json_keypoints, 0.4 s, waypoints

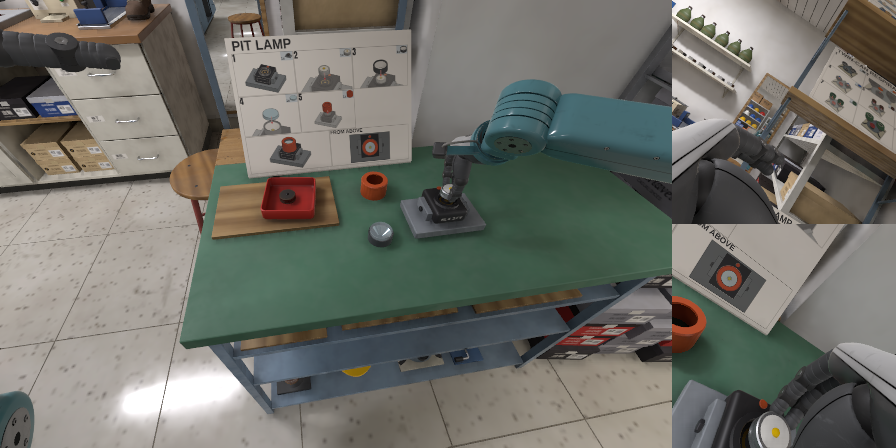R 563 -354 86, 0 0 -100, 91 -41 0, 29, tips 15 24 124, 21 69 126, 4 67 125. L 514 103 402, 44 -90 -7, -86 -40 -31, 96, tips 15 12 123, 21 -106 124, 4 -106 125. Base. Camera 201 -21 454, 65 -18 -73, -27 -96 0
{"right": {"points": [562.6, -354.1, 205.9, 540.0, -343.8, 85.9, 585.1, -363.8, 85.9], "thumb": [15.3, 23.7, 124.1], "index": [21.1, 68.5, 125.6], "middle": [3.7, 67.5, 125.0]}, "left": {"points": [461.3, 210.7, 409.4, 463.5, 80.0, 383.5, 563.6, 125.9, 419.7], "thumb": [15.1, 11.9, 123.1], "index": [21.2, -105.6, 124.3], "middle": [4.1, -106.1, 125.3]}, "base": [0.0, 0.0, 0.000]}

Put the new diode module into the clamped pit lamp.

{"right": {"points": [562.3, -353.2, 200.9, 546.4, -346.1, 81.0, 577.9, -360.1, 80.9], "thumb": [15.3, 33.7, 122.1], "index": [20.9, 61.0, 123.9], "middle": [3.9, 64.9, 124.1]}, "left": {"points": [461.3, 210.6, 409.5, 463.4, 79.9, 383.5, 563.6, 125.8, 419.7]}, "base": [0.0, 0.1, 0.000]}
